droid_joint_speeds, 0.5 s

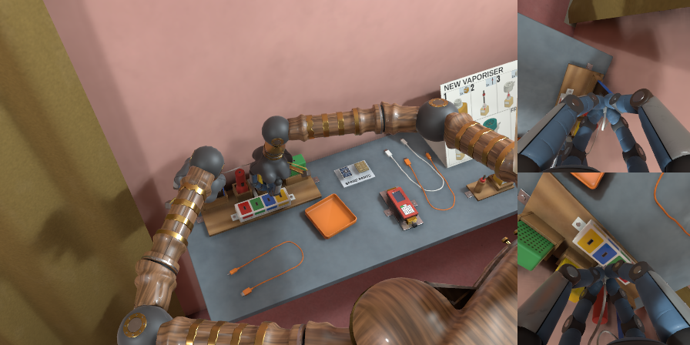R joints 11 71 -89 71 67 -78 -19, 781 81 126, 13 8 -99, 16 98 9, 3, tips 0 -11 178, 16 -1 178, 1 12 179, -14 -1 179. L joints 55 77 -91 103 55 -76 -69, 801 303 249, 44 4 -90, 44 86 25, 7, tips 0 14 177, 8 0 177, 1 -13 177, -14 1 177. Torso joints 506. Base. Camera -44 514 1425, 54 -27 -80, -51 -86 -6

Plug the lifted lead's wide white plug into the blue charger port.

[0.00, -0.04, 0.00, -0.02, -0.03, 0.03, 0.02, 1.00, 0.000, 0.000, 0.000, 0.000, 0.000, 0.000, 0.000, 0.000, 0.000, 0.000, 0.000, 0.000, 0.00, 0.00, 0.00, 0.00, 0.00, 0.00, 0.00, 1.00, 0.000, 0.000, 0.000, 0.000, 0.000, 0.000, 0.000, 0.000, 0.000, 0.000, 0.000, 0.000, 0.000, 0.000, 0.000, 0.000]
